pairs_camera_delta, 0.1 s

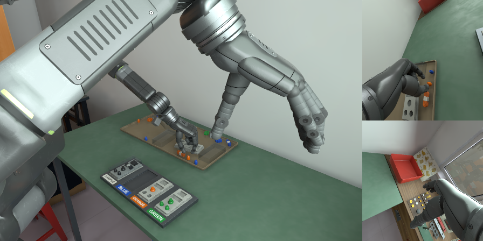R 106 17 380, 3 90 44, 99 4 -14, 96, tips 15 -12 123, 21 106 124, 4 106 125, -13 107 122, -28 104 102. L 28 119 1132, 8 90 44, -97 -2 22, 8, tips 15 -30 125, 15 -63 126, 7 -44 74, -10 -40 66, -22 -39 59. Base. Camera 661, -3 -89 -45

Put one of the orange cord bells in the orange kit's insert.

R: position x=+0 y=+0 z=+0 | L: position x=+0 y=+13 z=+8 grip=-1 thumb thumb_x=+0 thumb_y=+0 thumb_z=+0 index index_x=+0 index_y=+0 index_z=+0 middle middle_x=+0 middle_y=+0 middle_z=+0 ring ring_x=+0 ring_y=+0 ring_z=+0 little little_x=+0 little_y=+0 little_z=+0 | base forward=+0 left=+0 turn_left=+0.0
